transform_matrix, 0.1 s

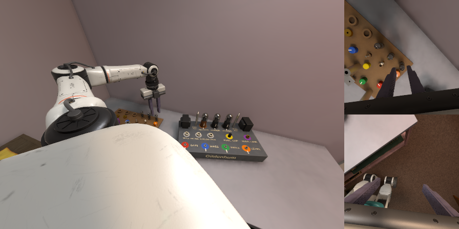R 330 -260 1093, 0 0 -100, 0 -100 0, 128. L 283 620 888, 0 0 -100, 100 8 0, 33. Base. Head 62 40. Camera 110 75 1336, 36 68 -64, 88 -47 0
right matrix: 1.000 0.000 0.000 0.330 0.000 -1.000 0.000 -0.260 0.000 0.000 -1.000 1.093; gripper: 0.128
left matrix: -0.076 0.997 0.000 0.283 0.997 0.076 -0.001 0.620 -0.001 0.000 -1.000 0.888; gripper: 0.033
base: 0.000 0.000 0.000
head: 1.082 0.697

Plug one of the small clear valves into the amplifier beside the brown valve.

right matrix: 1.000 0.000 0.000 0.330 0.000 -1.000 0.000 -0.260 0.000 0.000 -1.000 1.092
left matrix: -0.075 0.997 0.002 0.284 0.997 0.075 0.000 0.620 0.000 0.002 -1.000 0.882
